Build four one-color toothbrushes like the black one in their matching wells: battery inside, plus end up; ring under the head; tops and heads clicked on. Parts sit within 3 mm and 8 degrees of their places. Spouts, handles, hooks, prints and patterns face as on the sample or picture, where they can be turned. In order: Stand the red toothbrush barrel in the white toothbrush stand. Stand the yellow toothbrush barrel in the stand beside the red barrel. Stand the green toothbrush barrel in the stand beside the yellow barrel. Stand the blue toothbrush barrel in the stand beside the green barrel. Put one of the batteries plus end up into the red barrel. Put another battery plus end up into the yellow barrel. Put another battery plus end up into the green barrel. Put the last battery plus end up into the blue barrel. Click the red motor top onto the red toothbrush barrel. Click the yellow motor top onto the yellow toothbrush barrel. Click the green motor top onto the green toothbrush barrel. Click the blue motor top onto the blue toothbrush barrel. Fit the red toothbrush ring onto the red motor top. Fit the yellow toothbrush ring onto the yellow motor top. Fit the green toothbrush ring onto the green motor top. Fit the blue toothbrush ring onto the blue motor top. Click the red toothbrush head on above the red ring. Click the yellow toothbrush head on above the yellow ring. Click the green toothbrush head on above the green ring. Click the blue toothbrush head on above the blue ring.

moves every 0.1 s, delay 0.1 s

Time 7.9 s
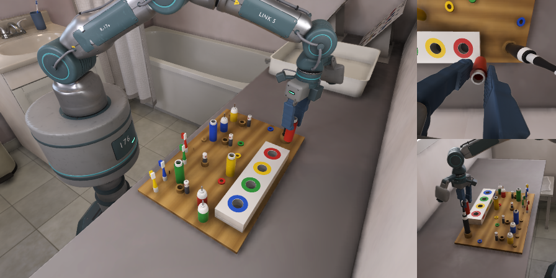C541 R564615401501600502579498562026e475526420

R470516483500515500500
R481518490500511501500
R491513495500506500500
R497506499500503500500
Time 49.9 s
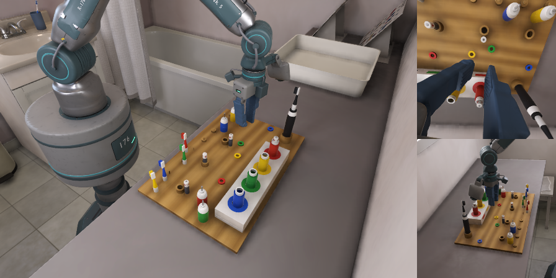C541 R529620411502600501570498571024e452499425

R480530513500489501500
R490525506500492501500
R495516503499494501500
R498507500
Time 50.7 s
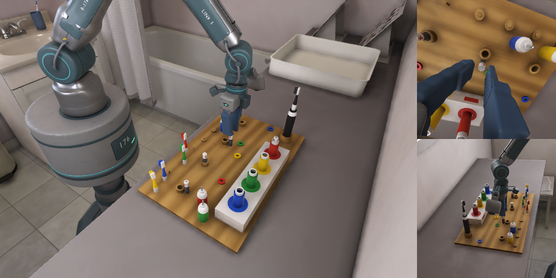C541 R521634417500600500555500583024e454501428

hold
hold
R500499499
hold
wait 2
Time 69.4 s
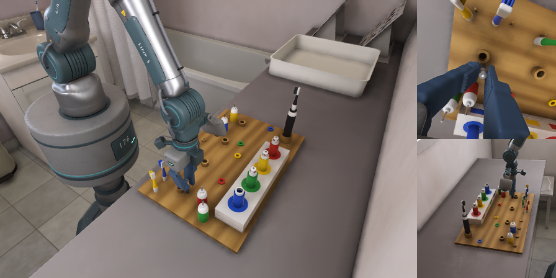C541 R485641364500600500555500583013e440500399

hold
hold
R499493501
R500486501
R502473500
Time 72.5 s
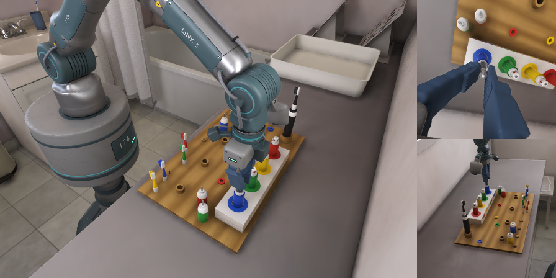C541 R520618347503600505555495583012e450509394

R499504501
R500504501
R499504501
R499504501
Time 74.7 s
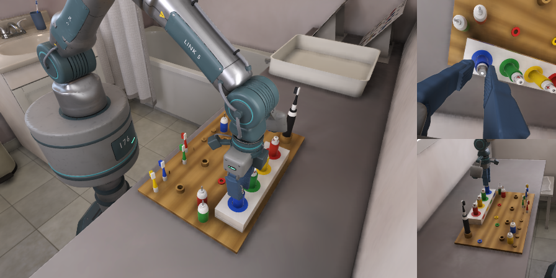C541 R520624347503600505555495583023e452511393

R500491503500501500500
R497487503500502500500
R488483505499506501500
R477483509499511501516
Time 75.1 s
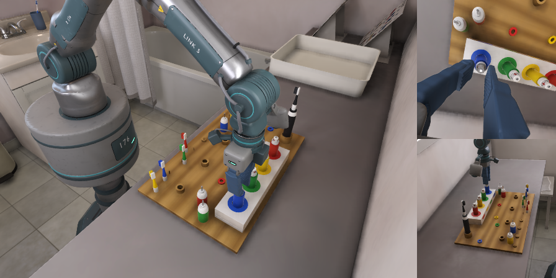C541 R520620348503600505557495582023e451510394

R465491513498514501500
R457503515498516501500
R460514514498515502500
R468519512498514502500
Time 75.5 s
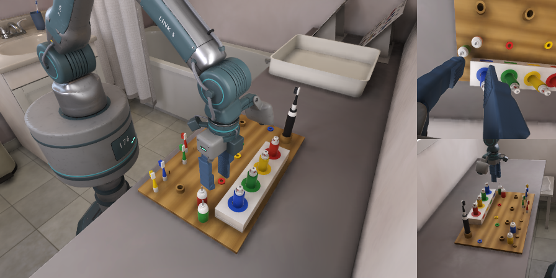C541 R506619353502600502572497569039e442501398

R481518508499510502500
R490513505499506501500
R497506502
hold
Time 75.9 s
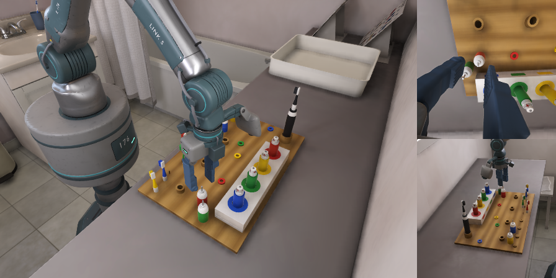C541 R499626355500600500581500559039e441499399

R499499501
hold
R499501501
R500510501
R500521502
R499528502
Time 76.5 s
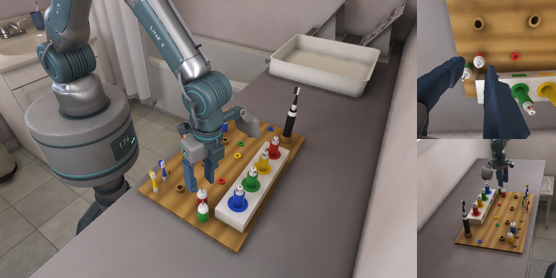C541 R499628355500600500580500559039e441500399

R499528501500500500500
R499525501
R500522501
R499517501
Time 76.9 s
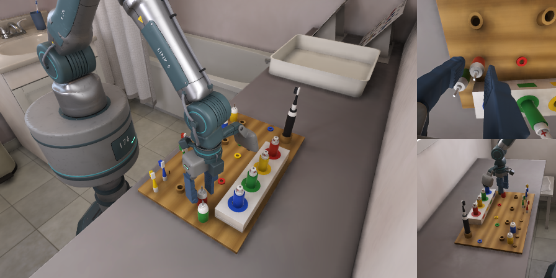C541 R499639355500600500580500559039e446506395

R500513501
R498508500
R497505500500500500461
R497502499
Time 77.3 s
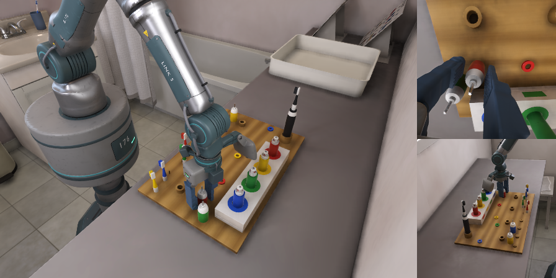C541 R499646355500600500580500559039e449509393

R499501500
R500500501
hold
hold
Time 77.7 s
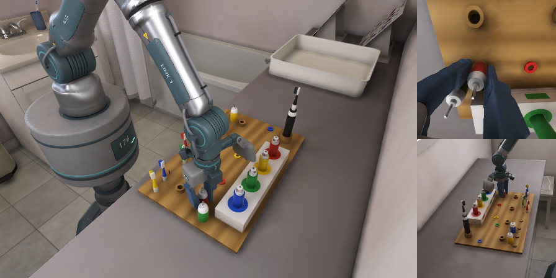C541 R498647355500600500581500559027e449510392

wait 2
R500494501
R501486502500501499500
R506472506500502500500
R512461511500503500500
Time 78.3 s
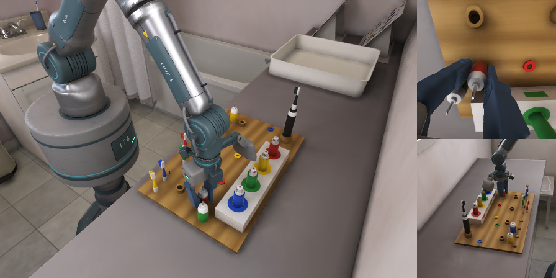C541 R499645355500600500581500559027e448508393

R522457517500503501500
R529460522500503500500
R535465527500503500500
R538470529500503500500
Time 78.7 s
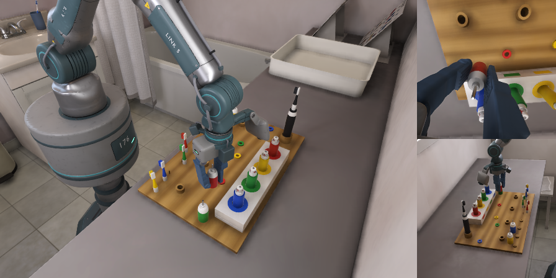C541 R507629361500600500583500555027e446503401

R540475531500503500500
R542479532500503500500
R543483532500503500500
R544485533500504500500
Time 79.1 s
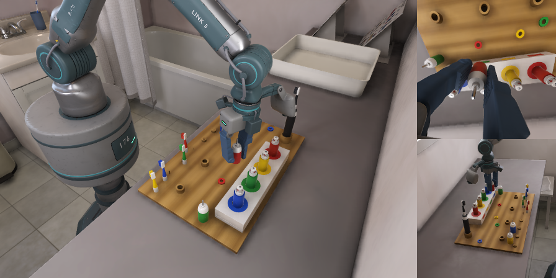C541 R523619373499600499586501552027e451503408

R544489533501504500500
R544492533500503499500
R541497531500503499500
R536500528
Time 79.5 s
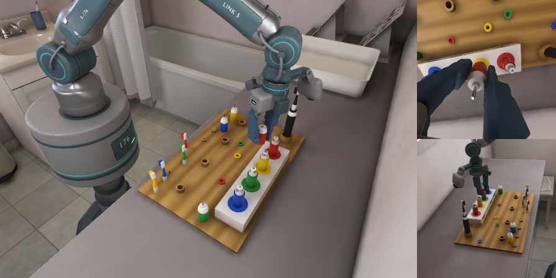C541 R541614386498600500588502547027e460510414

R525504519501502499500
R514506511
R505504504
hold
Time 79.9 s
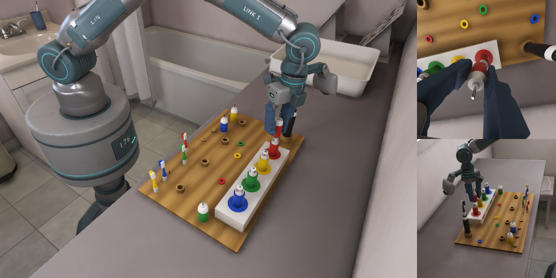C541 R553616395499600500590501545027e467517417

R499499500
hold
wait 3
R499498499
hold
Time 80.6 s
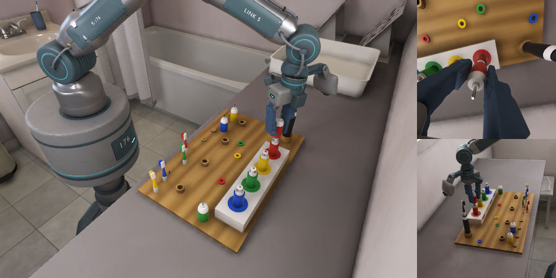C541 R553617395499600500589500545027e468517418

hold
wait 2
R499501500
R499503500
R499505500
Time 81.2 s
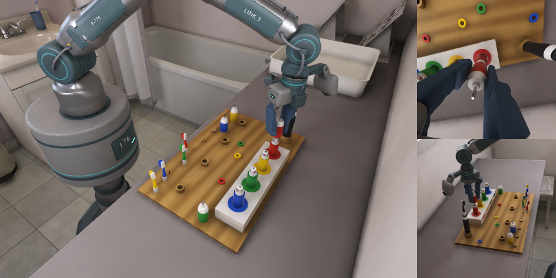C541 R554617395499600500589500545027e468517417

R499504501
R499504501
R499504500
R499505500
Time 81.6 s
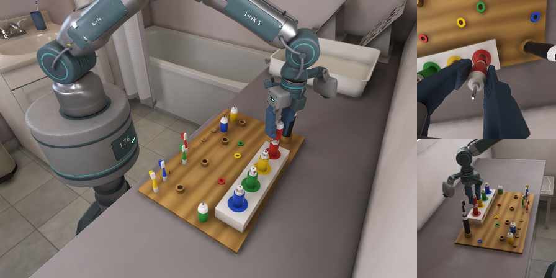C541 R554619395499600500589500545027e469518417

R499504500
R499504500
R499504500
R499504500
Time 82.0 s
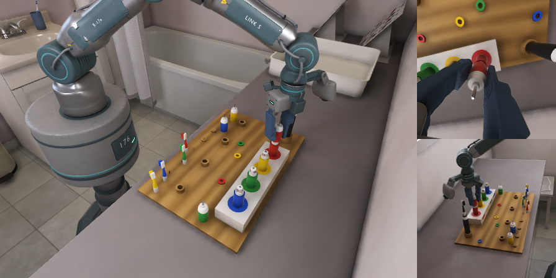C541 R554621395499600500589500545027e469519417

R499504501
R498504501
R498504500
R499502500
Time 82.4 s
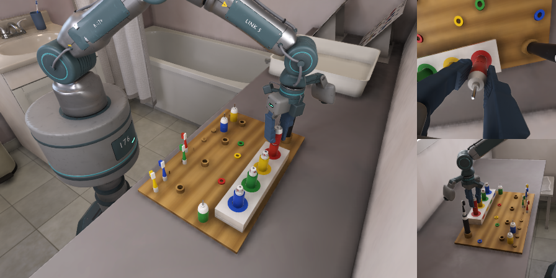C541 R554624395499600500589500545027e470520417

hold
hold
R499503500
R499506500
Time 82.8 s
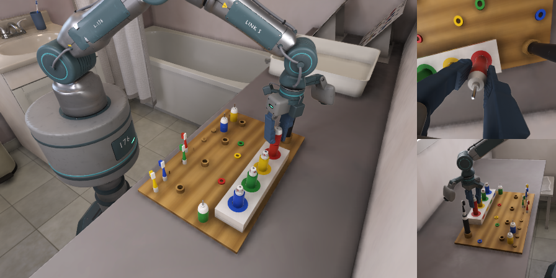C541 R554624395499600500589501545027e470520417

R498509500
R498511500500500500500
hold
hold
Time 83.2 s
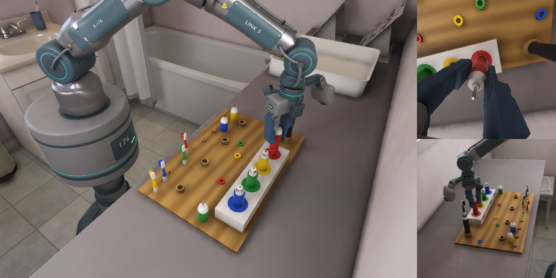C541 R554624395499600500589501545027e470521417

R498510500
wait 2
R498506500
R498503500500500500511
R498501501
R499500501
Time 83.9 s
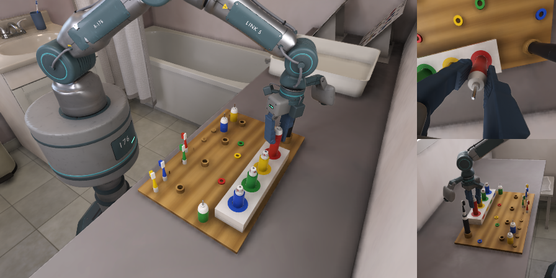C541 R554625395499600500589501545028e471521417

R499495501
hold
hold
hold
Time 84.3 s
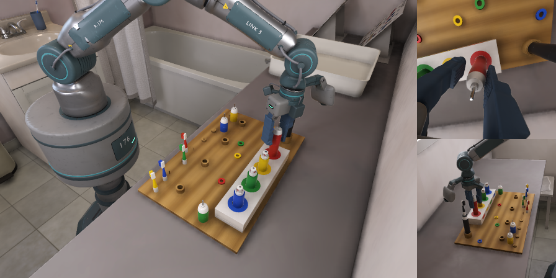C541 R554625395499600500589501545038e470521417

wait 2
R500497500
R501495501
R501490501
R499484502
R498472503500499500500
